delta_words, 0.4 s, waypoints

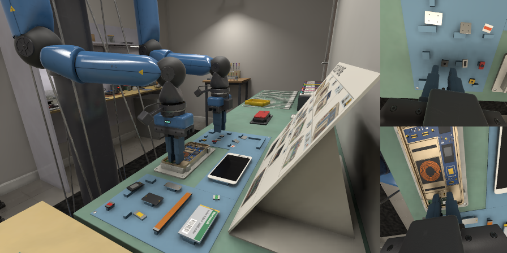R -49 248 509, 0 100 0, 86 0 -51, 13. L 103 248 744, 0 100 0, -62 0 -78, 20. Base. Camera 282, -1 30 95, 100 4 0

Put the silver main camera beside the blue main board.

R up 7 near 1 open 10 L down 11 B500500500
